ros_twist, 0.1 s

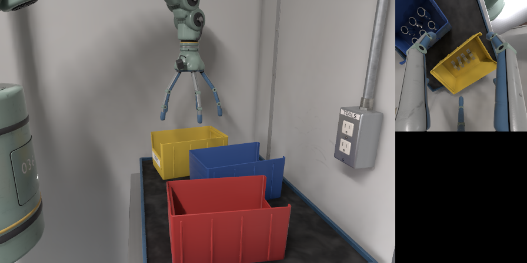R 539 297 1167, -1 -1 -100, -15 99 -1, 182, tips 0 -100 192, 95 -31 192, 59 81 192, -59 81 192, -95 -31 192. Camera 379 -671 1390, 18 94 -28, 98 -19 0

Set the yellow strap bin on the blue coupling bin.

twist: {linear: {x: -0.007, y: 0.137, z: -0.132}, angular: {x: 0.05, y: -0.04, z: 0.12}}
gripper: {position: 0.182}
thumb: {thumb_x: 0.000, thumb_y: 0.000, thumb_z: 0.000}
index: {index_x: 0.000, index_y: 0.000, index_z: 0.000}
middle: {middle_x: 0.000, middle_y: 0.000, middle_z: 0.000}
ring: {ring_x: 0.000, ring_y: 0.000, ring_z: 0.000}
little: {little_x: 0.000, little_y: 0.000, little_z: 0.000}
